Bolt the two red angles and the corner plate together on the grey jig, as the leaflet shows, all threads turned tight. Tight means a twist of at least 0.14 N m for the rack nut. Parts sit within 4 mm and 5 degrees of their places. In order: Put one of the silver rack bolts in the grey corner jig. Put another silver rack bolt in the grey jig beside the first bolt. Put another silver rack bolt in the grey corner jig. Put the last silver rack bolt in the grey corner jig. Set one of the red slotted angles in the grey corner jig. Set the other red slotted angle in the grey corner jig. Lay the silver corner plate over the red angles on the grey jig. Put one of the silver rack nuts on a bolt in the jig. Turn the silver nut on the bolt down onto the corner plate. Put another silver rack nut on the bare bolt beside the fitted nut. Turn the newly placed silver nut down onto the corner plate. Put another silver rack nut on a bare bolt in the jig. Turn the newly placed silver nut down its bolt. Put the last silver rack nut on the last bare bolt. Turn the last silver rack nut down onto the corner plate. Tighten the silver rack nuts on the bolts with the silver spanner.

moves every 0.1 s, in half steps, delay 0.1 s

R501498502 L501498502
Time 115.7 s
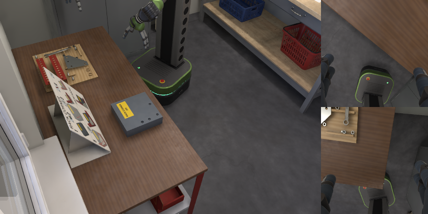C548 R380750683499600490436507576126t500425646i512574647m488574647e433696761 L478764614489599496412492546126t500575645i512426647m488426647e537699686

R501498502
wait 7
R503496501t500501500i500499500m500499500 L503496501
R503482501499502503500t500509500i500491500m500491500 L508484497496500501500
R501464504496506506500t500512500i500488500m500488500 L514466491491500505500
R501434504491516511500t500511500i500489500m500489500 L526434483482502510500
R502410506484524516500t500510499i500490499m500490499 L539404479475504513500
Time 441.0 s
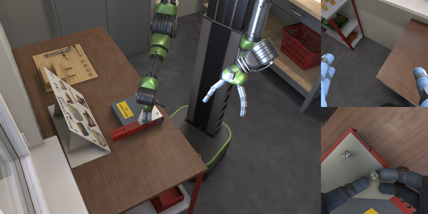C548 R500790491500600500487500401014t500484629i512516631m488513629e515693548 L570703435473577442416511553126t500575645i512426647m488426647e612714523

R499498498498422501500
R503498497498388501500
R504498499500372500500
R506498498501366502500
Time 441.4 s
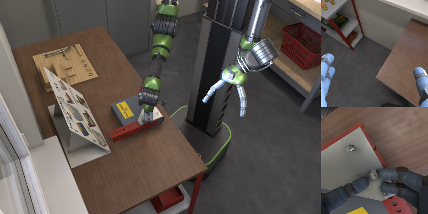C548 R499790490501600499517499401014t500484629i512516630m488515630e518695549 L569703435473577442416511553126t500575645i512426647m488426647e612714523

R504498501501364502500
R504498501501362502500
R504498501501362502500
R507498502499362503500
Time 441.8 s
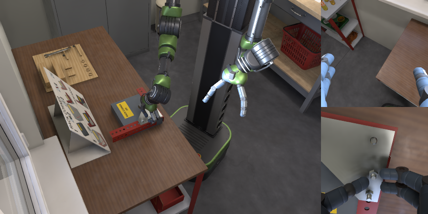C548 R500790489501600499570499429015t500484629i512516630m488515630e524702558 L570703435473577442416511553126t500575645i512426647m488426647e612714523

R507498502499370503500t500504500i500496500m500496500
R504498505499404503500t500505500i500495500m500495500
Rt500505500i500495500m500495500
Rt500505500i500495500m500495500
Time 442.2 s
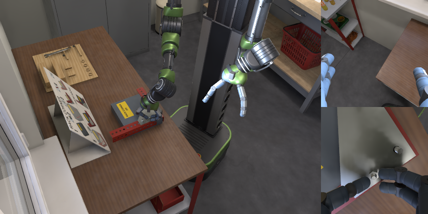C548 R501790489501600500600499491011t500485630i512514631m488514631e526708571 L569703435473577442416511553126t500575645i512426647m488426647e612714523

R501498502498494501500t500505500i500499500m500495500
R501500502500502500500t500499500m500495500
R499500503500512500500t500501500i500498499m500500499
R497500503500552500500t500503498i500496498m500499499
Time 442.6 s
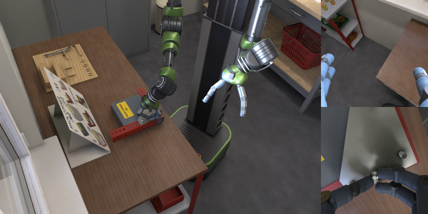C548 R501790489500600500600500508002t500490630i512512631m488507631e527709574 L569703435473577442416511553126t500575645i512426647m488426647e612714523

R495500504500598500500t500504498
R493500504500638500500i500496498m500499499
R491500505502658499500t500504498i500495498m500499499
R492500509502664499500m500499499
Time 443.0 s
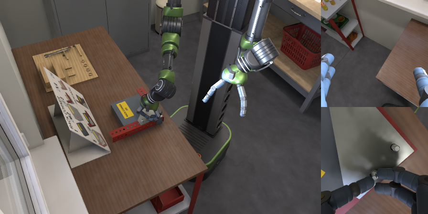C548 R501790489501600499595499470001t500491629i512512631m488506630e526706566 L569703435473577442416511553126t500575645i512426647m488426647e612714523

R493500511502666499500i500494497m500498499
R496500512502668499500t500505497
R498500513504660499500t500504498i500495498
R499498511504622499500t500501499i500498499m500501500
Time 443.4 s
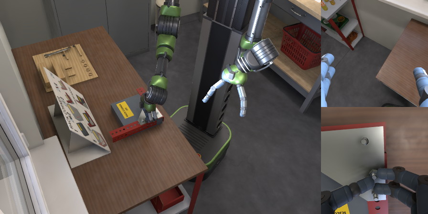C548 R500790490500600498540498408000t500491628i512512631m488505629e520697552 L569703435473577442416511553126t500575645i512426647m488426647e612714523

R501498508504574499500t500499500i500501500m500502500
Rt500498500i500502500m500504500
R501498504499506498500t500496500i500504500m500505500
R501498502499464498500t500495500i500505500m500505500
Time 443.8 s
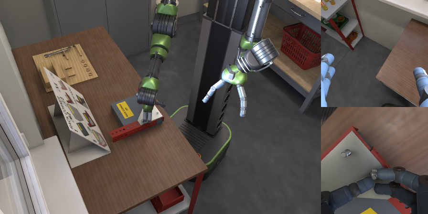C548 R499790491500600500489500401002t500490628i512513631m488506628e516693548 L569703435473577442416511553126t500575645i512426647m488426647e612714523

R500498500498422501500t500494501i500503500m500507502
R501498497500388500500t500496501i500501500
R503498497501372502500
R503498495501366502500m500502501
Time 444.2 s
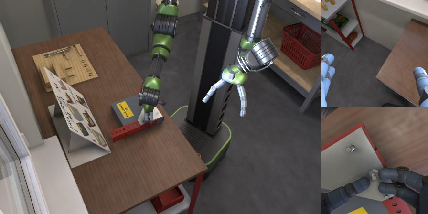C548 R499790491500600499509499400012t500485629i512516631m488512629e518695550 L569703435473577442416511553126t500575645i512426647m488426647e612714523

R506498498501364502500
R506498500501364502500
R507498502501364502500m500501500
R507498502499364503500i500499499
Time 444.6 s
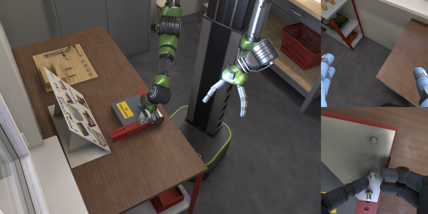C548 R500790489501600499571499429014t500484629i512516631m488515631e524702558 L570703435473577442416511553126t500575645i512426647m488426647e612714523

R505498503499370503500t500504500i500495499m500496500
R503498503499404503500m500495500
Rt500505500i500495500m500495500
Rt500505500i500495500m500495500
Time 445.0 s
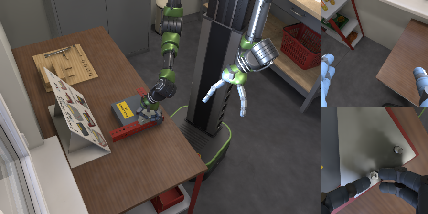C548 R501790489501600500600499498009t500486629i512513630m488513631e526708571 L569703435473577442416511553126t500575645i512426647m488426647e612714523

R499498504500494500500t500505500i500501500m500495500
R499500503500502500500t500502500i500500499m500495500
R499500503500512500500i500498499m500500499
R499500503500552500500t500502498i500494498m500499499
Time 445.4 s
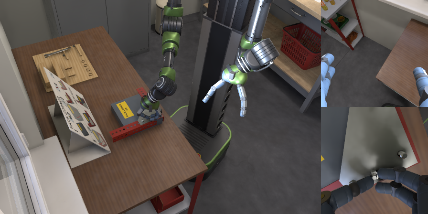C548 R501790489500600500600500508002t500491629i512513631m488507631e527709573 L569703435473577442416511553126t500575645i512426647m488426647e612714523

R497500503499598498500t500505496i500493497m500497498
R493500504499638498500t500507495i500492496m500496497
R492500507500658500500
R492500509502664499500m500498499
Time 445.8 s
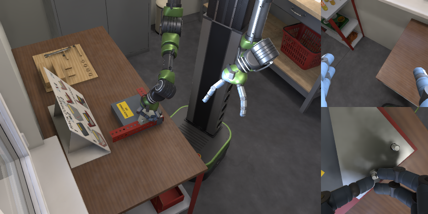C548 R501790489501600499595499470001t500491628i512512631m488505629e526706566 L569703435473577442416511553126t500575645i512426647m488426647e612714523

R494498513504666499500t500507496
R496498514504668499500
R498498513504660499500t500505497i500495498
R500498513504622499500t500502499i500498499
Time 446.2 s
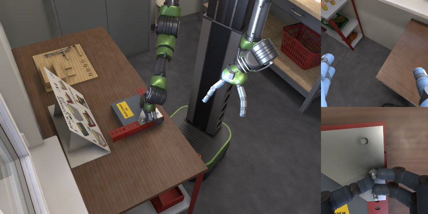C548 R499790490500600498540498408000t500491628i512512630m488503628e520697552 L569703435473577442416511553126t500575645i512426647m488426647e612714523

R501498508504574499500t500499500i500501500m500501500
R502498506t500497500i500502500m500503500
Rt500496500i500504500m500504500
R501498504500504500500t500495500i500505500m500505500
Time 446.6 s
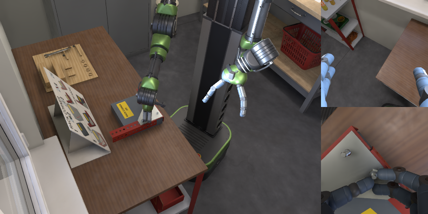C548 R499790491500600500489500401001t500490628i512512630m488504628e516693548 L569703435473577442416511553126t500575645i512426647m488426647e612714523

Rt500495501i500502500m500509502
Rm500508502
Rm500506502
R499498503500494500500m500504501
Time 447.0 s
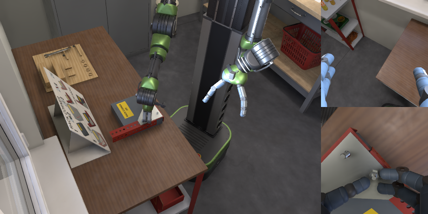C548 R500790491500600500487500401012t500484629i512516630m488512629e515693548 L570703435473577442416511553126t500575645i512426647m488426647e612714523

R501498502498460501500m500502501
R501498497498422501500
R503498497498390501500
R503498497500372500500
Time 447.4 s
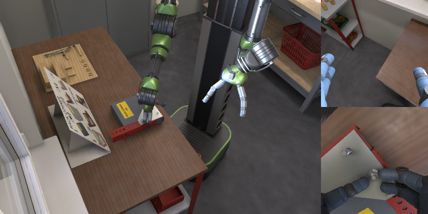C548 R499790491500600499502499400014t500484629i512516630m488515630e517694548 L569703435473577442416511553126t500575645i512426647m488426647e612714523

R504498499501366502500
R504498501501364502500
R504498501501362502500
R504498501501362502500
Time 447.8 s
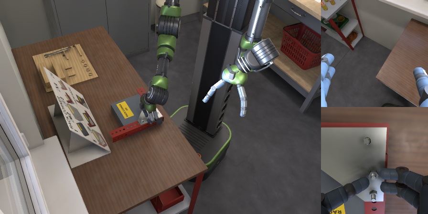C548 R500790490501600499564499423014t500484629i512516630m488515630e522700555 L570703435473577442416511553126t500575645i512426647m488426647e612714523

R507498502501362502500
R507498502499370503500t500504500i500496500m500496500
R506498504499404503500i500495500m500495500
Rt500504500
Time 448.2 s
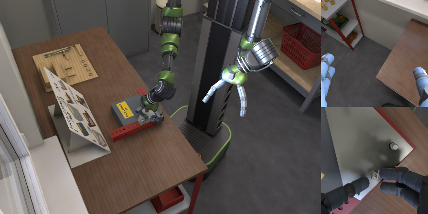C548 R501790489501600500599499483013t500484629i512515630m488515630e526707568 L569703435473577442416511553126t500575645i512426647m488426647e612714523

Rt500504500i500495500m500495500
R499498503498494501500t500504500i500495500m500495500
R498498501500502500500t500499500i500501500m500495500
R498498501500512500500t500500501i500499499m500498500
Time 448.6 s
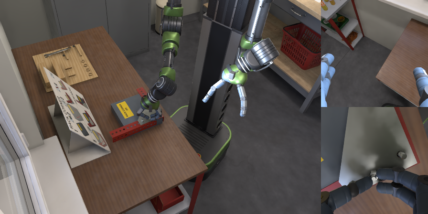C548 R501790489500600500600500508003t500489629i512511631m488509630e527709574 L569703435473577442416511553126t500575645i512426647m488426647e612714523

R496500501500552500500t500503498i500496497m500499499
R495500504500598500500t500507496i500493497m500498498
R493500504500638500500t500507495i500492496m500497497
R491498505500658500500t500507496m500497498
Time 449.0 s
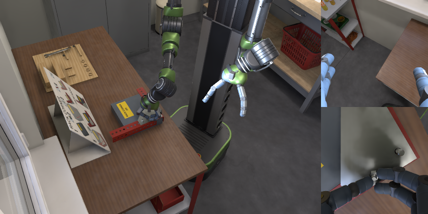C548 R501790489501600499599499489001t500490629i512512631m488506630e526708570 L569703435473577442416511553126t500575645i512426647m488426647e612714523

R492498507502666499500
R492498509502668499500
R495498510504670499500
R495498510504662499500t500505497i500493497
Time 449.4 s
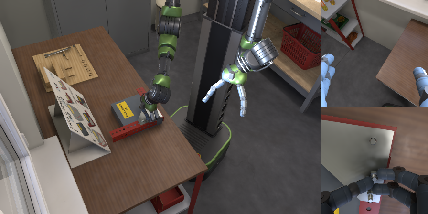C548 R500790490501600498559498419000t500490628i512512631m488503628e522699555 L569703435473577442416511553126t500575645i512426647m488426647e612714523

R497498509504622499500t500502499i500498499
R498498507504576499500t500499500i500501500m500501500
Rt500498500i500503500m500503500
R499498504502506499500t500496500i500504500m500504500
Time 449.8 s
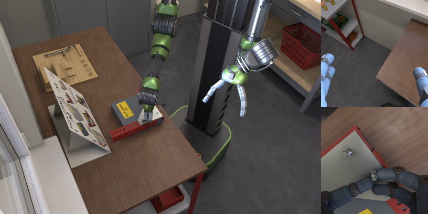C548 R500790491500600499494499400001t500490629i512512631m488503628e516694548 L569703435473577442416511553126t500575645i512426647m488426647e612714523

R501498504500464500500t500495500i500505500m500505500
R500498500500422500500t500495501i500502500m500509502
R502498499500390500500t500497501
R503498497501372502500m500506502
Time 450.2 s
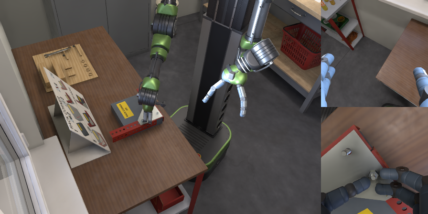C548 R499790491500600499502499400011t500485629i512516631m488509628e517694548 L569703435473577442416511553126t500575645i512426647m488426647e612714523

R504498499501366502500
R506498498501364502500m500502501
R504498501501364502500
R504498501501364502500
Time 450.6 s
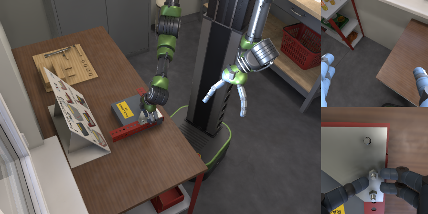C548 R500790490501600499564499423015t500483629i512516631m488515630e522699555 L570703435473577442416511553126t500575645i512426647m488426647e612714523

R507498502499364503500
R506496504499370503500t500504500i500495499m500496500
R506496504499404503500t500505500i500494499
Rt500505500m500495500
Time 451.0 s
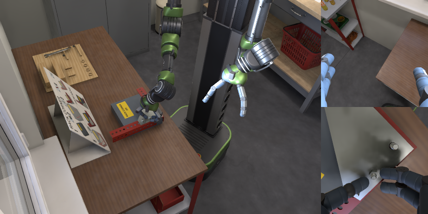C548 R501790489501600500597499475015t500483629i512516631m488515630e526707568 L569703435473577442416511553126t500575645i512426647m488426647e612714523

R501498502t500505500i500495500m500495500
R499500503500494500500t500505500i500500501m500495500
R499500503500502500500t500499500m500495500
R499500503500512500500t500501500i500499499m500498500
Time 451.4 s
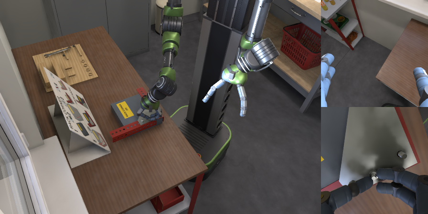C548 R501790489500600500600500508003t500490630i512512631m488509630e527709573 L569703435473577442416511553126t500575645i512426647m488426647e612714523

R497502503499552498500t500503498i500496498m500499499
R495500504499598498500t500504498
R493500504499638498500t500504498i500496498
R492500507500658500500i500495498
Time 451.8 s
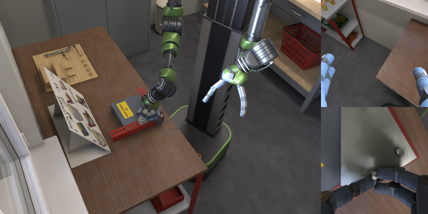C548 R501790489501600499599499489001t500491629i512512631m488506630e526708570 L569703435473577442416511553126t500575645i512426647m488426647e612714523

R492500509503666501500t500504498m500499499
R493500511504668501500i500494497
R496500512504668499500
R498500513504660499500i500495498
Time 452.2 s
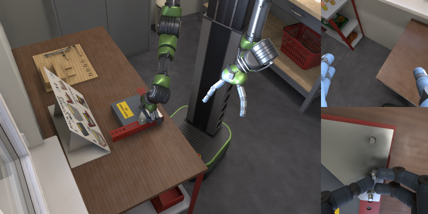C548 R500790490500600498559498419001t500491628i512512631m488506629e522699555 L569703435473577442416511553126t500575645i512426647m488426647e612714523

R499500511504622499500t500501499i500498499
Rt500499500i500501500m500501500
R500498506502536499500t500498500i500502500m500503500
Rt500496500i500504500m500504500
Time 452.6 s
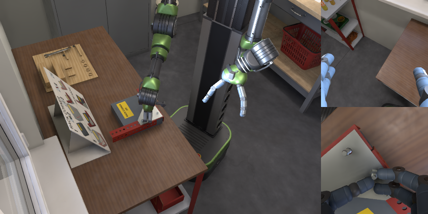C548 R499790491500600500493500400001t500491628i512512631m488505629e516693548 L569703435473577442416511553126t500575645i512426647m488426647e612714523

Rt500495500i500505500m500505500
Rt500494501i500503500m500507501
Rt500496501i500501500m500506502
Rm500505502
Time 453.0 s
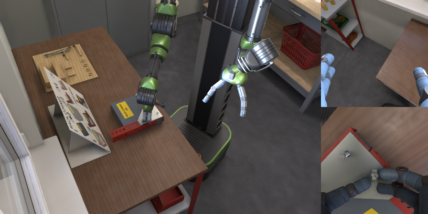C548 R499790491500600500487500401009t500487628i512516631m488510629e515693548 L570703435473577442416511553126t500575645i512426647m488426647e612714523

R501500502499492498500
R500498500499460498500
R501498497498420501500
R501498497498388501500i500499499
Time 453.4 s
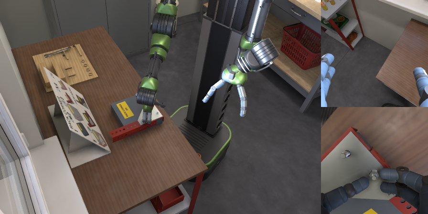C548 R499790491500600500491500400015t500484629i512516631m488515631e516693548 L569703435473577442416511553126t500575645i512426647m488426647e612714523

R504498499499372503500
R504498499501366502500
R506498498501364502500
R506498500501364502500
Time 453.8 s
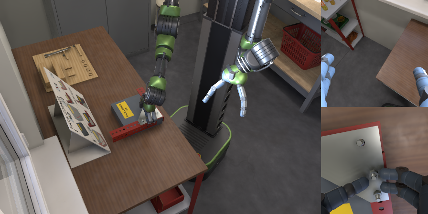C548 R500790490501600499549499413014t500484629i512516630m488515631e521698553 L570703435473577442416511553126t500575645i512426647m488426647e612714523

R506498500501362502500
R505498503501362502500
R505498503499370503500t500504500i500496500m500496500
R504498505499404503500i500495500m500495500
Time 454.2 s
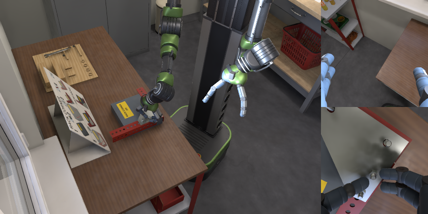C548 R501790489501600500594499467014t500484629i512516630m488515631e525705565 L569703435473577442416511553126t500575645i512426647m488426647e612714523

Rt500504500m500495500
Rt500504500i500495500m500495500
R499498503500494500500t500504501i500500499m500495500
R499498503500502500500t500500501i500500499m500495500
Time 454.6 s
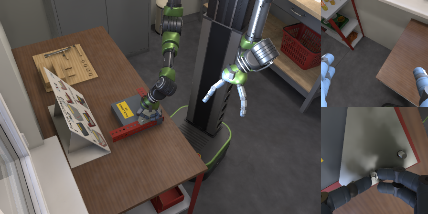C548 R501790489500600500600500507005t500488629i512512631m488510631e527709573 L569703435473577442416511553126t500575645i512426647m488426647e612714523

R499500503500512500500t500500499i500498499m500500499
R499500503500552500500t500503497i500495498m500499498
R497500503500598500500t500506496i500493498m500497498
R493500504500636500500t500508495i500492496m500495497
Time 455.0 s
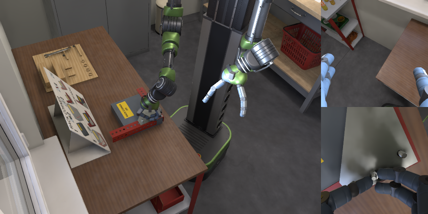C548 R501790489500600500600500501003t500489629i512512631m488507630e527709572 L569703435473577442416511553126t500575645i512426647m488426647e612714523

R491500505500656500500t500507496
R492500509502664499500t500505497m500498499
R493500511502668499500t500506497
R496498512504668499500
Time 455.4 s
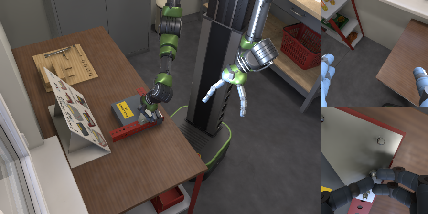C548 R500790489501600498575498434000t500491628i512512631m488503627e524702558 L569703435473577442416511553126t500575645i512426647m488426647e612714523

R496498512504660499500t500505498i500494497
R497498511504622499500t500502499i500498499
Rt500499500i500501500m500501500
Rt500497500i500502500m500502500
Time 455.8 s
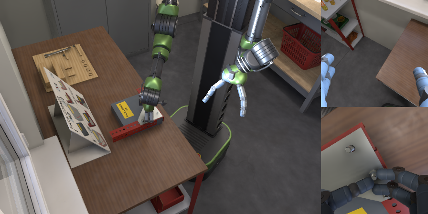C548 R499790491500600499502499400000t500491628i512512631m488503628e517694548 L569703435473577442416511553126t500575645i512426647m488426647e612714523

R501498504500504500500t500496500i500504500m500504500
R501498502500464500500t500495500i500505500m500505500
R502498499500422500500t500496501i500502500m500509502
R501498497500390500500i500501500m500508502
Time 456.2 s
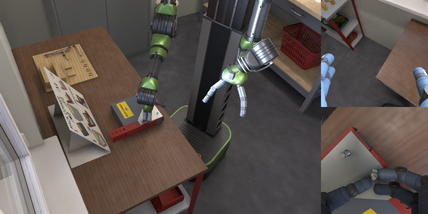C548 R499790491500600500492500400006t500487628i512515631m488506628e516693548 L569703435473577442416511553126t500575645i512426647m488426647e612714523

R503498497500372500500t500498501m500507502
R503498497500366500500
R506498498501364502500t500499501
R506498500499364503500m500501501
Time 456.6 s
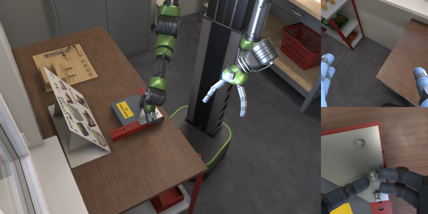C548 R500790490501600499542499409013t500484629i512516631m488514629e521697552 L570703435473577442416511553126t500575645i512426647m488426647e612714523

R507498502499364503500
R507498502499364503500
R505496503501370502500t500504500i500496500m500496500
R503496503501404502500t500505500i500495500m500495500
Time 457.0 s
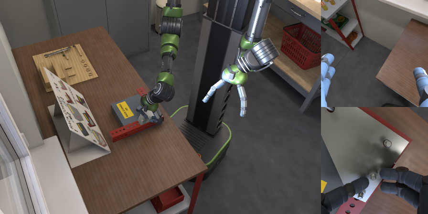C548 R501790489501600499594499467015t500483630i512516631m488515631e526705565 L569703435473577442416511553126t500575645i512426647m488426647e612714523

Rt500505500i500495500m500495500
Rt500505500i500495500m500495500
R499500504498494501500t500505500i500500499m500495500
R499500503498502501500t500501500i500500499m500495500
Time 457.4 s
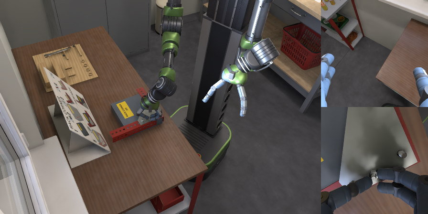C548 R501790489500600500600500507005t500489630i512512631m488510631e527709573 L569703435473577442416511553126t500575645i512426647m488426647e612714523

R499500503498512501500t500501499i500498499m500500499
R499500503500552500500t500503498i500495498m500499499
R497500503500598500500t500506496i500493497m500497498
R493500504500636500500t500508495i500491496m500496497
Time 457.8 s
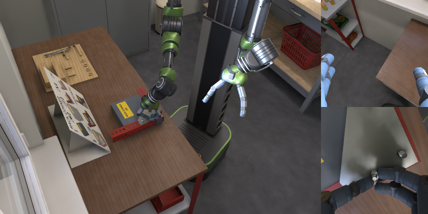C548 R501790489500600499600500501002t500490629i512513631m488507630e527709572 L569703435473577442416511553126t500575645i512426647m488426647e612714523

R491500505500658500500
R492500507502666499500m500498499
R495498510502668499500
R496498512504668499500t500507496
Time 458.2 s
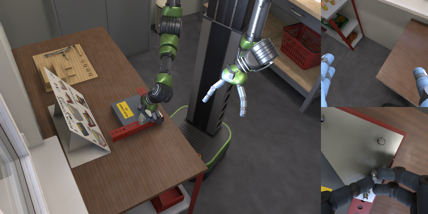C548 R500790489501600498582499442000t500491629i512512631m488503627e524702558 L569703435473577442416511553126t500575645i512426647m488426647e612714523

R497498511504662499500t500505497i500493497
R499498511504622499500t500502499i500498499
R499498509504576499500t500499500i500501500m500501500
R500498506t500498500i500503500m500503500
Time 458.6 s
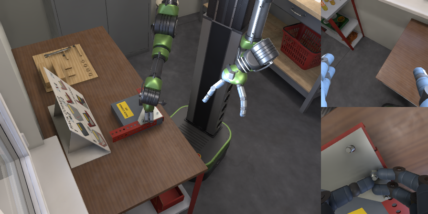C548 R500790491500600499503499400000t500491629i512512631m488503628e517694549 L569703435473577442416511553126t500575645i512426647m488426647e612714523

Rt500496500i500504500m500504500
Rt500495500i500505500m500505500
Rt500495501i500502500m500509502
Rm500508502
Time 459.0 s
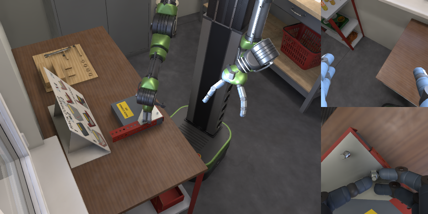C548 R500790491500600500487500401006t500487629i512516631m488506628e515693547 L569703435473577442416511553126t500575645i512426647m488426647e612714523

Ri500499499m500506502
R499498503498494501500t500499500m500504501
R500498500498460501500t500499500m500502501
R501498497498422501500
